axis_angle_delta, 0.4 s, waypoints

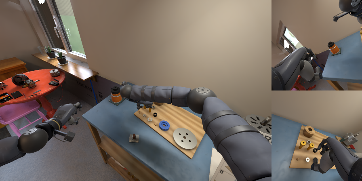R 622 -118 108, 9 -7 -99, 33 -94 10, 18, tips 17 24 106, 17 70 107, 6 44 74, -10 41 66, -21 39 60. L 539 243 177, 56 -12 -82, -80 18 -57, 16, tips 17 -25 106, 17 -68 108, 6 -44 74, -10 -40 66, -22 -39 60. Base. Camera 137 -9 615, 79 -8 -60, -10 -99 0

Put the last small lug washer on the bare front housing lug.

right position: -0.1 0.0 -6.2; rotation: 0.30 0.28 -0.91 15.9; gripper: 1.7; thumb: 0.0 0.0 0.0; index: 0.0 0.0 0.0; middle: 0.0 0.0 0.0; ring: 0.0 0.0 0.0; little: 0.0 0.0 0.0
left position: 0.0 0.0 0.0; gripper: 1.6; thumb: 0.0 0.0 0.1; middle: 0.0 0.0 -0.1; ring: 0.0 0.0 0.0; little: 0.0 0.0 0.0
base: 0.0 0.0 0.0
